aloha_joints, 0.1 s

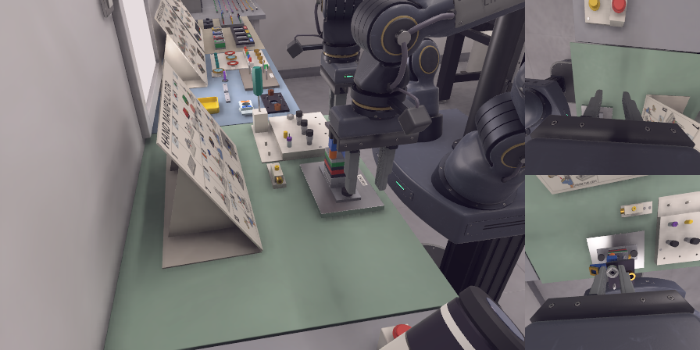R joints -19 38 43 93 -36 79 -106, 350 63 973, 0 0 -100, -3 -100 0, 21. L joints -14 4 -19 103 -20 73 -89, 380 306 983, 0 0 -100, 100 0 0, 36. Torso joints 430. Base. Camera 587 753 1323, -10 -82 -56, -99 14 -4
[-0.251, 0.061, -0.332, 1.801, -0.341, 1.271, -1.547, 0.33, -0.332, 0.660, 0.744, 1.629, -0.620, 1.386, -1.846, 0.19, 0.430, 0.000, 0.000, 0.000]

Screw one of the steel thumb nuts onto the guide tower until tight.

[-0.251, 0.061, -0.332, 1.801, -0.341, 1.271, -1.547, 0.33, -0.328, 0.665, 0.739, 1.643, -0.628, 1.368, -1.842, 0.00, 0.430, 0.000, 0.000, 0.000]
